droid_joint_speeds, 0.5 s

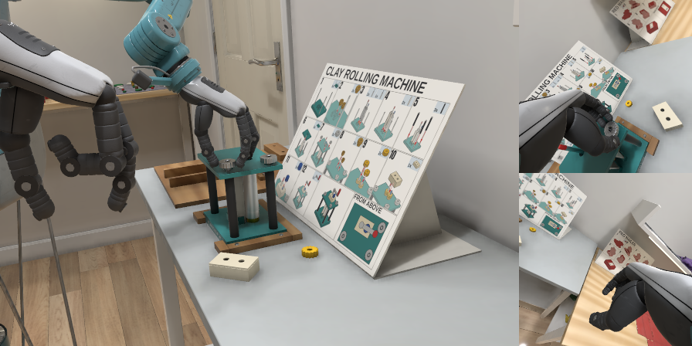R joints 37 67 -29 124 60 -73 30, 448 -302 262, 0 0 -100, 97 26 0, 24, tips 15 19 125, 15 74 125, 6 43 74. L joints 89 46 -113 126 32 -75 103, 431 182 154, 0 0 -100, -99 -13 0, 28, tips 16 -26 124, 24 -69 126, 5 -69 126. Torso joints 382. Base. Camera 668 -664 393, -20 93 -29, 98 19 -8

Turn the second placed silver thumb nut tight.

[0.00, 0.00, 0.00, 0.00, 0.00, 0.00, 0.00, 0.74, 0.000, 0.000, 0.000, 0.000, 0.000, 0.000, 0.000, 0.000, 0.000, -0.18, -0.61, 0.32, -0.62, 0.81, -1.04, 1.55, 0.64, 0.000, 0.004, 0.000, 0.000, 0.000, 0.000, 0.002, 0.001, 0.000, 0.000, 0.000, 0.000, 0.000]
